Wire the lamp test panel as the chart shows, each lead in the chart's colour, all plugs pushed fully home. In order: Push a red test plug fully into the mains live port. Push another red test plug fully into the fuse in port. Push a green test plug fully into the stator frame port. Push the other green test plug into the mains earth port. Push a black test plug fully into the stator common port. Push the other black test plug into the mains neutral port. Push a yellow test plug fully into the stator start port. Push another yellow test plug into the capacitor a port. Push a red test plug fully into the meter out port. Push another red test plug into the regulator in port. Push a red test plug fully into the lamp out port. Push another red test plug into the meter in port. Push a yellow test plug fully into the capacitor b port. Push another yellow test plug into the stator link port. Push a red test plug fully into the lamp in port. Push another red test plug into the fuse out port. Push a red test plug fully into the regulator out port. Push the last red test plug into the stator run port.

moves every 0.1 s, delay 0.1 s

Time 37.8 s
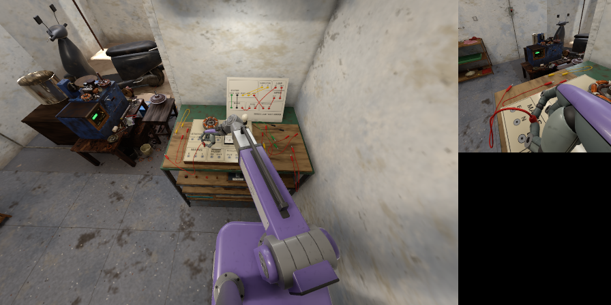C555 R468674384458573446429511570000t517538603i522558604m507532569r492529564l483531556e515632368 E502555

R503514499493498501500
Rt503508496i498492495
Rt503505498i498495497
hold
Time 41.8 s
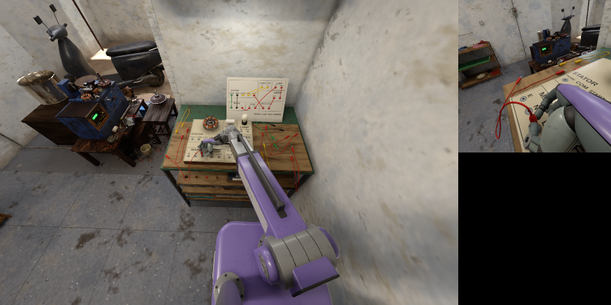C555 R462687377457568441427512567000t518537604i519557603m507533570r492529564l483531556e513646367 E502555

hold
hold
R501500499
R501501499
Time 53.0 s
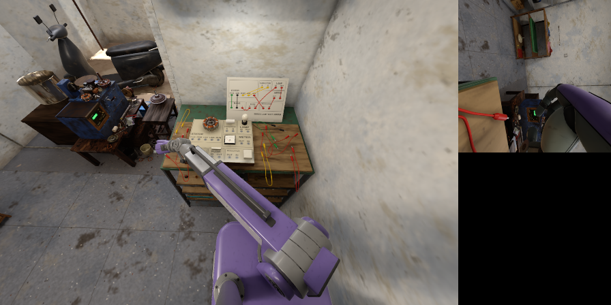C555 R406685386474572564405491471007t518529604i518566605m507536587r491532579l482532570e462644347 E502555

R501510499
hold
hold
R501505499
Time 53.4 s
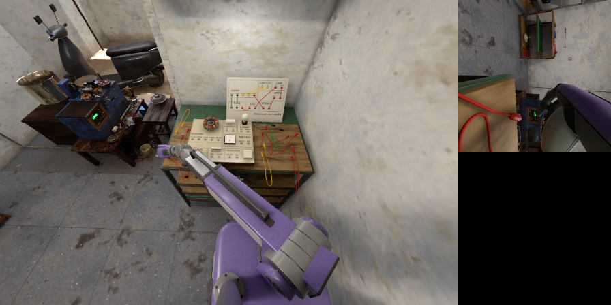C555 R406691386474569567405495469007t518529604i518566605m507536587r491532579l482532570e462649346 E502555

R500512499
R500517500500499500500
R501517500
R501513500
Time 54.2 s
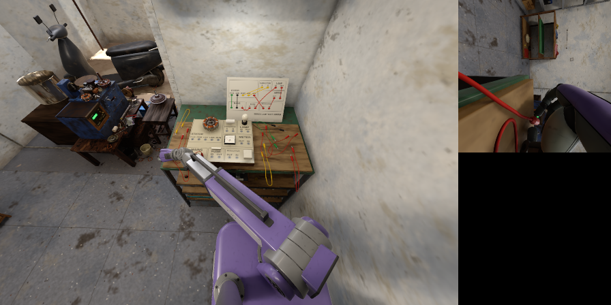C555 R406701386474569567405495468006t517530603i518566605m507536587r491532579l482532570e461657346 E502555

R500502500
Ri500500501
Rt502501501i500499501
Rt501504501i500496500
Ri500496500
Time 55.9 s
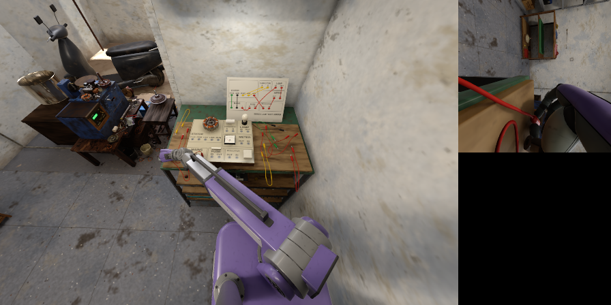C555 R405701386474569567405495468000t516536604i518562605m507536587r491532579l482532570e461657346 E502555

Rt503515491i504483489m500498496r500499496l502499496
Rt502513493i504483490m500498496r500499496l502499496
Rm500498496r500499496l501500496
Rt502513492i504483489m500499496r500499496l501499496
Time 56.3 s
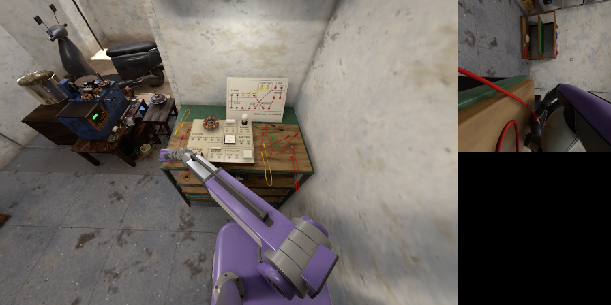C555 R406701386474569567405495469000t517539602i519561604m507534581r491530574l483531565e461657346 E502555

Rt502514492i504482489m500499496r500499496l501499496
Rm500499496r500499496l501500496
Rm500499496r500499496
R502498501t502513492i504484489m500499496r500499496
R502493501t502512493i504485490m500500496r500500496l500500498
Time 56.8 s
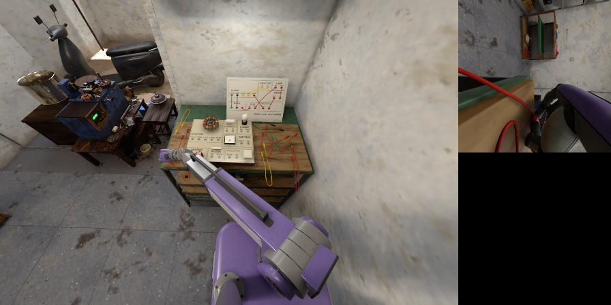C555 R405701386474569567405495469000t517539602i519560604m507532576r492529569l484530559e461657346 E502555

R502482501499502501500t501511493i503486491r500500496
R502469499496506501500t500507496i502490494m500500497r500500496
R504461498493512503500t500503499i501494497m500500497r500500496
R505457499490519505500
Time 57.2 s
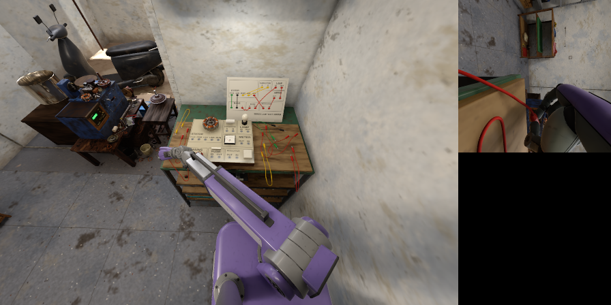C555 R406695386476571566404493472000t518539603i519560604m507532572r492529566l484531557e461652345 E502555

R506458499487524506500t500504498i501493496
R506460499486526507500
R507464498487527508500t501506497i502492496
R508467498488527509500t501507496i502491495
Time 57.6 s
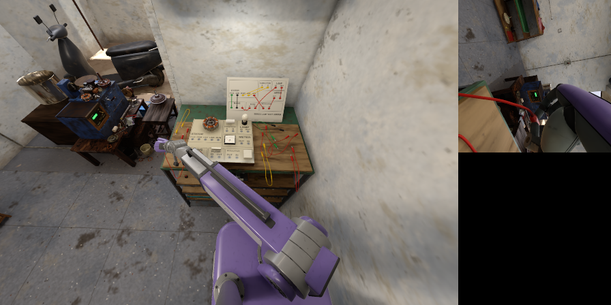C555 R409679386489580559401484503000t517538603i519560604m507532569r492528565l483531556e460637341 E502555

R510470498489526509500t501509495i502490494
R513472497489526510500t501510494i502490493
R517476496489527511500t501511494i502489493
R520480495490527511500
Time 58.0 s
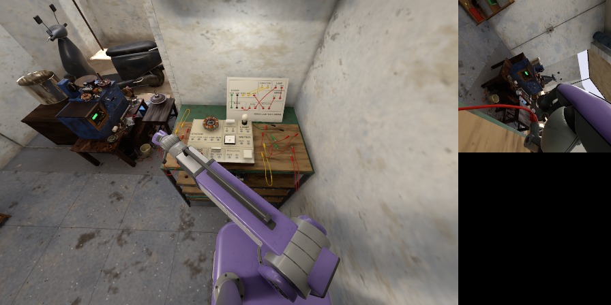C555 R413667384497588547412475541000t517538603i519559604m507532569r492528565l483531556e459626335 E502555

R522483495490527511500t501512494i501488493
R524486494491527511500
R524489494492526512500
R525491493493526512500
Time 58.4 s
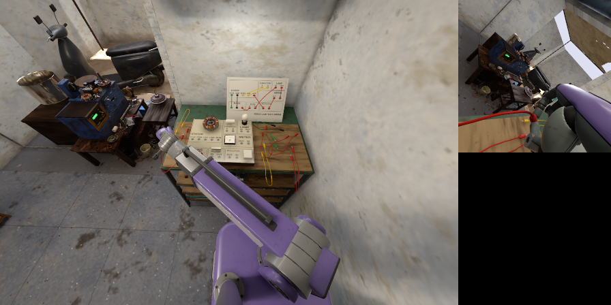C555 R421660382498594535438471573000t517538603i522559604m507532569r492528565l483531556e461620330 E502555

R525494493493527513500
R526496493494527513500
R526497493495527513500
R526498493495527513500
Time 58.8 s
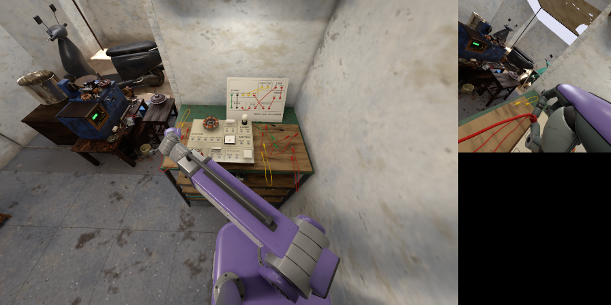C555 R430657379492596528474471592000t516538603i522559604m507532569r492528565l483531556e465617324 E502555

R525499493496527513500
R525500493497527513500t503512493i499487491
R525500492497527513500
R526501492498527514500
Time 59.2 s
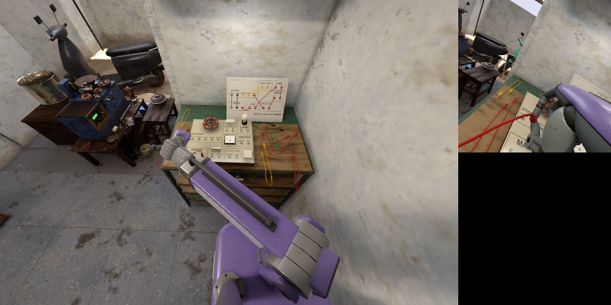C555 R439656377485595528510474596000t516539603i522559604m507532569r492528565l483531556e467617320 E502555

R526502493499527514500
R526502494500527513500
R524503495500527513500
R523504496501527513500
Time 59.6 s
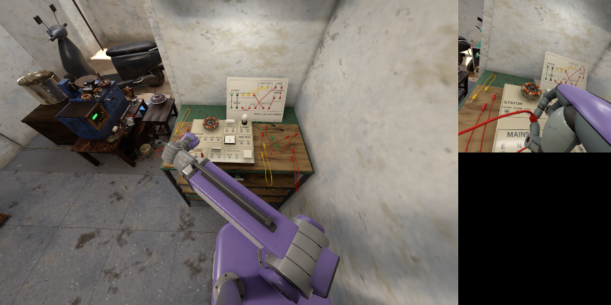C555 R449656374476591535553482583000t517538603i520559604m507532569r492528565l483531556e470617316 E502555

R522505496502527513500
R522506497502528513500
R523508497503528513500
R524511496504527513500
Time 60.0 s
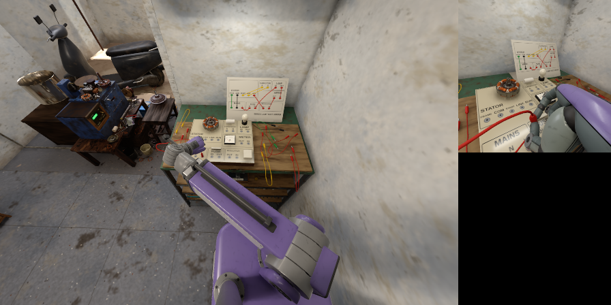C555 R458658373475585547582493557000t517538603i520559604m507532569r492528565l483531556e470619316 E502555

R525517494504527512500
R525524493505527511500
R523531491505526510500
R521534489505524510500
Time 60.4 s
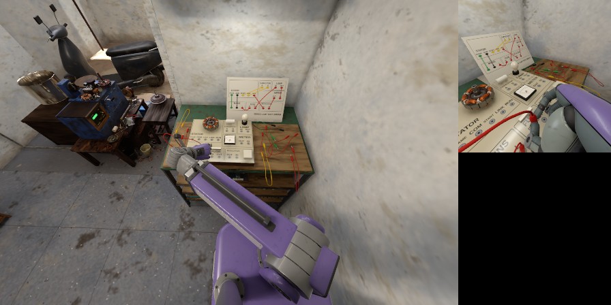C555 R468664372481577561597506523000t517538603i520559604m507532569r492528565l483531556e471624316 E502555

R515532491504519508500
R509527495503512504500
R503518498501506502500t503512493i501488492
R501509499
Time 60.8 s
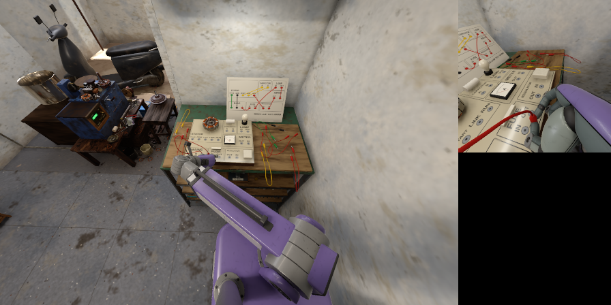C555 R474676369490571570599516498000t517538603i520559604m507532569r492528565l483531556e470635316 E502555

Rt503509495i500491494
Rt502505497i499494496
Ri500495497
Ri501495497
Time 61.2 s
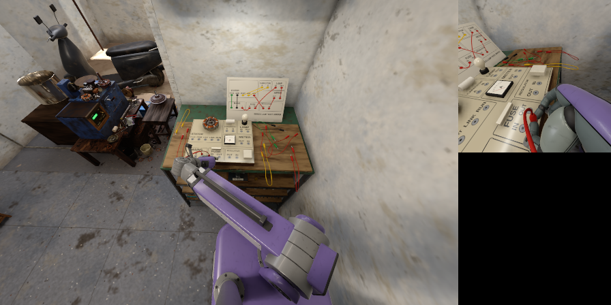C555 R474679369491570570599517496000t519538604i519559604m507532569r492528565l483531556e470637317 E502555

R501499501
R502501507499500498500
R503503515499500496500
R504506519500500495500
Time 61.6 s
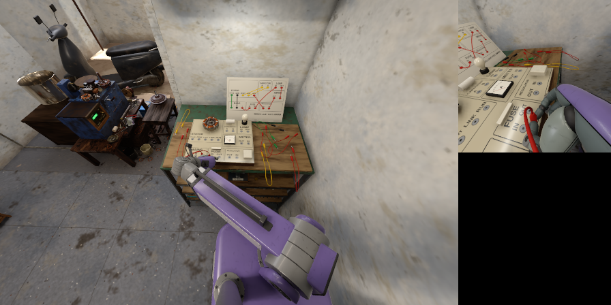C555 R474679370491571570599516496000t519538603i519559604m507532569r492528565l483531556e470637318 E502555

R503508519500500496500
R503508515500500497500
R502508510500500498500
R502506504
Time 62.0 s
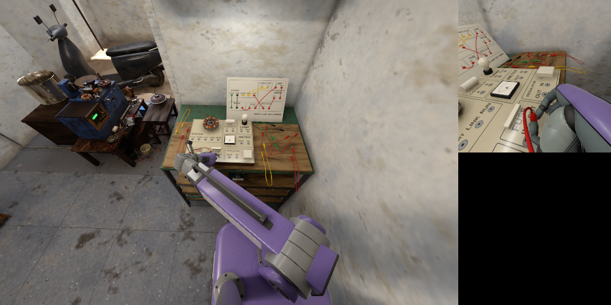C555 R475682377495572569599510496000t519538603i519559604m507532569r492528565l483531556e468640325 E502555

R501505501
R501504500
R501503500t499506497
R501502500
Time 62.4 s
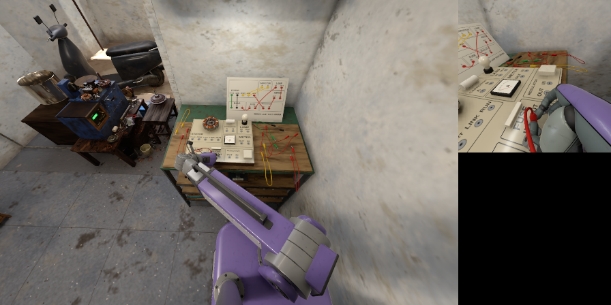C555 R476685378496572570600509496000t519538603i519559604m507532569r492528565l483531556e468643326 E502555

hold
R501501499
hold
hold
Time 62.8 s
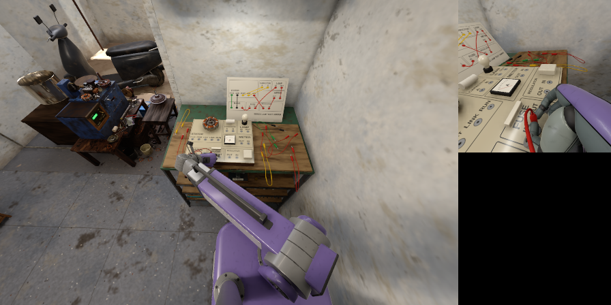C555 R476686378496572570600509496000t518538603i519559604m507532569r492528565l483531556e468644326 E502555

R500500500
hold
hold
hold
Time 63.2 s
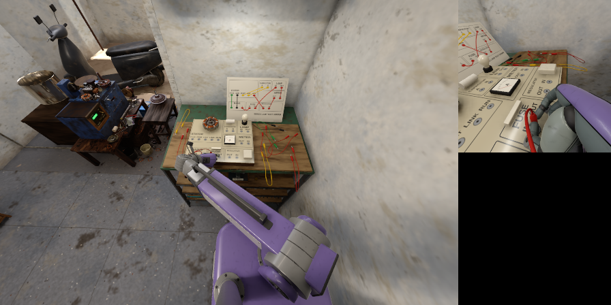C555 R475686378496572570600509496000t518538603i519559604m507532569r492528565l483531556e468644326 E502555

R501500500t500507497i501493496
R501501500
hold
R501501500t500508496i502492496
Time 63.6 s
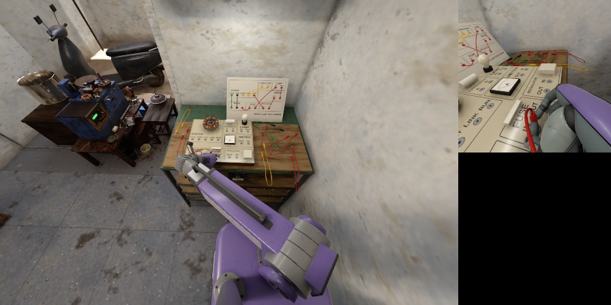C555 R475686378496572570600509496000t518538603i519559604m507532569r492528565l483531556e468644326 E502555

Rt500509495i502491495
R501501500t500511494i502489494
R502501500t501507496i501493496
Ri501494497
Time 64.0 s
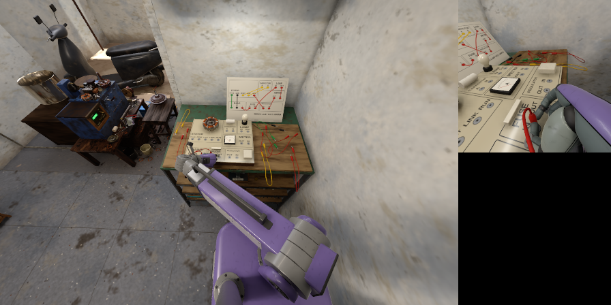C555 R475687378496572570600509496000t517538604i519558604m507532569r492528565l483531556e468644326 E502555

Rt501509495
R501500500t500508495i501495497
hold
R501501500
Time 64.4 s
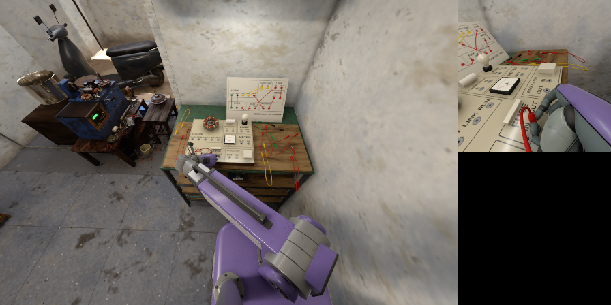C555 R476687378496572570600509496000t518538604i519558604m507532569r492528565l483531556e468645326 E502555

Rt500509494i501493496
R501501500t501511493i502492495
Rt501513492i502491495
R501501500t501514491i502489494
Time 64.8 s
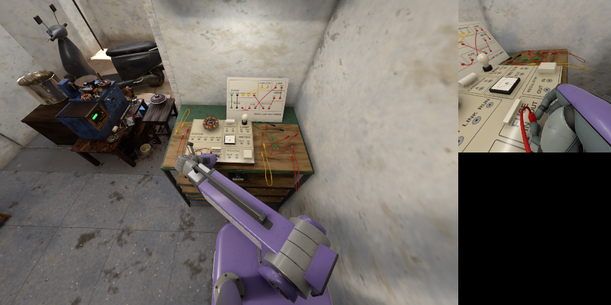C555 R475687378496572570600509496000t518538604i519558603m507532569r492528565l483531556e468645326 E502555

Rt501516490i502488493
R501501500t501516488i501488492
Rt502517488
R501502500
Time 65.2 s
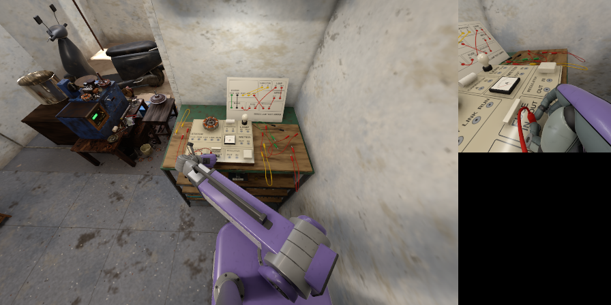C555 R475687379496572570600509496000t517538604i519557603m507532569r492528565l483531556e468645326 E502555

hold
hold
R501502500
hold
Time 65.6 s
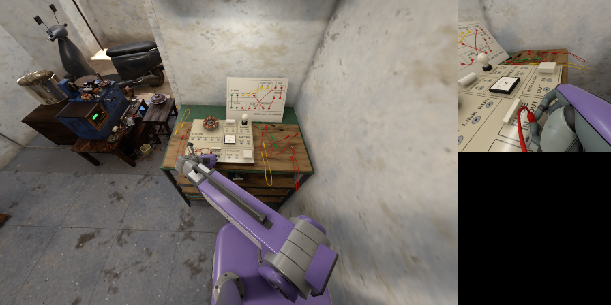C555 R475688378496572570600509496000t518538604i520557603m507532569r492528565l483531556e468645326 E502555

R501502500
hold
Rt502517487i502489494
hold
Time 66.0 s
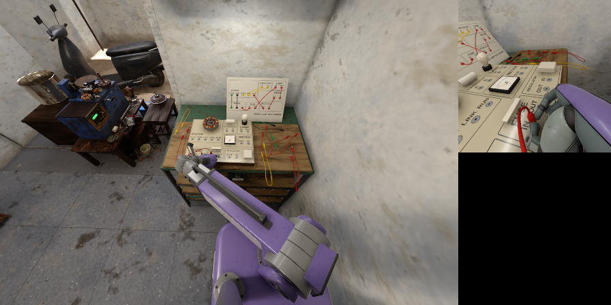C555 R475688378496572570600509496000t518538604i520557603m507532569r492528565l483531556e468645326 E502555

R501501500
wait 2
R501500500
R501499500t501513491i502491496
Rt500505497i500497499r500500499l500500501
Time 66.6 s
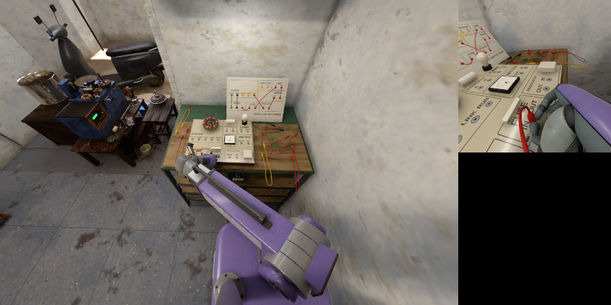C555 R475688378496572570600509496000t518538604i519557603m507532569r492528565l483531556e468646326 E502555

Rt500499500i500501500r500499500l501500500
Rr499500500l501500500
Rt501499500i500501500r500500499l501500500
Rt501498500i500501500r500500499l500500501
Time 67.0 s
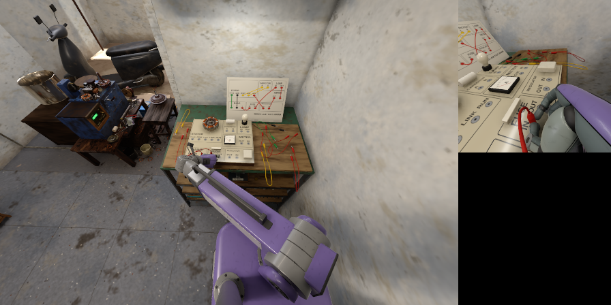C555 R476688378496572570600509496000t517537604i519558603m507532569r492528565l484531556e468646326 E502555

Rt500496500i499503500
Rt500493501i499506501m500500504r500500503l500500505
Rt500495501i499506501m500501506r500501506l500500505
Rt500498499i500503501m500503512l499501510
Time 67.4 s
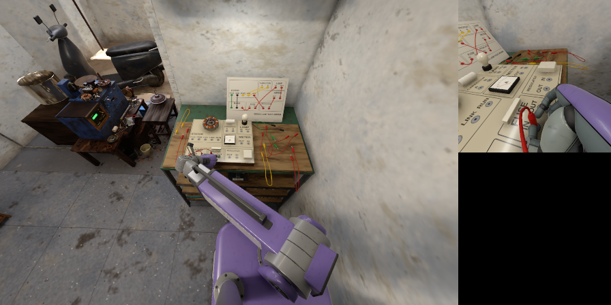C555 R476688378496572570600509496001t518532605i518563604m507532571r492528567l483530558e468646326 E502555

Rm500503508r499503506l499501506
Rm500501504r499502505
Rm499502506r499502504l500501502
Rm499502506r500501503l500501502
